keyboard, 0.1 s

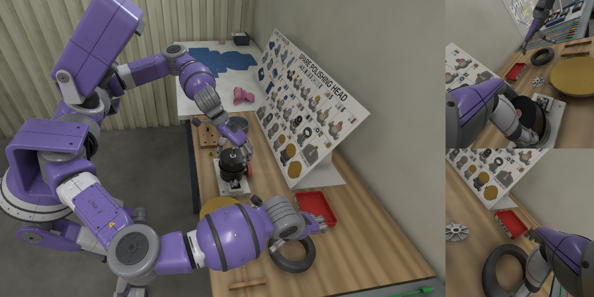R 216 642 374, 0 100 0, 87 0 50, 96, tips 15 -34 108, 21 128 109, 4 129 110, -13 129 106. L 50 600 658, -1 100 1, -91 -1 42, 78, tips 24 -2 125, 20 -94 126, 3 -95 125, -13 -93 122. Base. Camera 703, 2 65 76, 100 -3 0

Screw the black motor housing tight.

R> x1 L> r1 e9 x15 thumb -1 2 0 index 1 -1 0
